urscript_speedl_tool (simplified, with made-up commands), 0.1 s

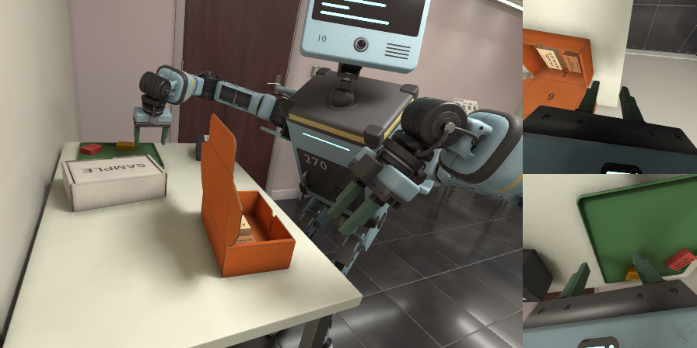R -334 358 1010, -15 95 26, -86 1 -51, 77. L 179 248 446, -46 89 -5, 23 7 -97, 38. Base. Camera 1253, 6 38 92, 99 -16 0

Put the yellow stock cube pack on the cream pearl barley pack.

right: speedl(in_tool([-0.175, 0.120, 0.080, 0.14, -0.01, 0.49]), a=5)
right: rq_move(77)
left: speedl(in_tool([0.000, 0.000, 0.000, 0.00, 0.00, 0.00]), a=5)
left: rq_move(168)
set_base([0.000, 0.000, 0.00])
